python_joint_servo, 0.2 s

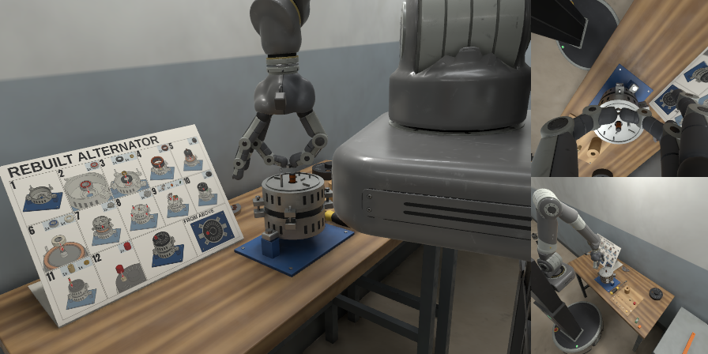R joints 77 17 53 141 -35 37 -30, 358 -148 204, 0 0 -100, 94 33 0, 2, tips 0 -16 158, 30 94 176, 0 10 161, -30 96 176. Torso joints 854. Base. Camera 21 530 433, 47 -82 -31, -88 -48 -7
arm.servo_j([1.336, 0.290, 0.932, 2.456, -0.618, 0.646, -0.532])
arm.gripper.move(0.002)
arm.move_thumb(0.000, -0.016, 0.158)
arm.move_index(0.030, 0.094, 0.176)
arm.move_middle(0.000, 0.010, 0.161)
arm.move_ring(-0.030, 0.096, 0.176)
torso.move(0.854)
base.move(0.000, 0.000, 0.000)

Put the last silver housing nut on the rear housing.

arm.servo_j([1.200, 0.380, 0.799, 2.462, -0.745, 0.566, -0.388])
arm.gripper.move(0.000)
arm.move_thumb(0.000, -0.012, 0.155)
arm.move_middle(0.000, 0.004, 0.157)
